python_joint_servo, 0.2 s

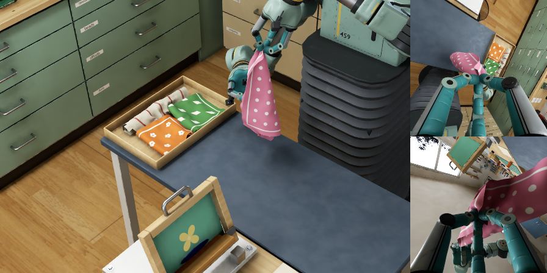R joints 12 22 -7 132 -133 48 59, 500 -96 194, 70 71 13, -71 70 -1, 0, tips 0 -8 144, 7 4 143, -5 1 142. L joints 118 13 -75 80 -112 114 0, 504 -35 392, 24 -30 -92, 76 -53 37, 0, tips 0 9 145, 6 -3 142, -5 -4 143. Torso joints 303. Base. Camera 1591 826 1324, -53 -53 -66, -68 73 -5
right.servo_j([0.212, 0.380, -0.126, 2.299, -2.328, 0.840, 1.036])
right.gripper.move(0.000)
right.move_thumb(0.000, -0.008, 0.144)
right.move_index(0.007, 0.004, 0.143)
right.move_middle(-0.005, 0.001, 0.142)
left.servo_j([2.065, 0.226, -1.305, 1.389, -1.953, 1.997, -0.008])
left.gripper.move(0.000)
left.move_thumb(0.000, 0.009, 0.145)
left.move_index(0.006, -0.003, 0.142)
left.move_middle(-0.005, -0.004, 0.143)
torso.move(0.303)
base.move(0.000, 0.000, 0.000)

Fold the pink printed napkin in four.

right.servo_j([0.271, 0.479, -0.113, 2.251, -2.112, 0.905, 1.021])
right.move_thumb(0.000, 0.002, 0.138)
right.move_index(-0.007, -0.004, 0.134)
right.move_middle(0.006, -0.004, 0.135)
left.servo_j([2.067, 0.210, -1.316, 1.375, -1.958, 1.985, -0.046])
left.move_thumb(0.000, -0.003, 0.138)
left.move_index(-0.006, 0.004, 0.135)
left.move_middle(0.007, 0.004, 0.134)
